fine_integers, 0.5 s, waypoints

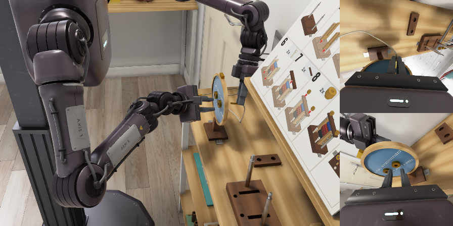R 448 27 146, 76 52 -39, 11 -70 -71, 21. L 551 42 150, -15 -44 -89, 12 -90 42, 5. Base. Camera 313 -899 809, 0 80 -60, 100 0 1
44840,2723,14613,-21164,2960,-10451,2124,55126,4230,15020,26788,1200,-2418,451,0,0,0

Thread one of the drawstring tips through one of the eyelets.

45514,2887,14658,-20959,3321,-11185,1824,52627,4181,14900,26786,1202,-2418,12,14,1,1
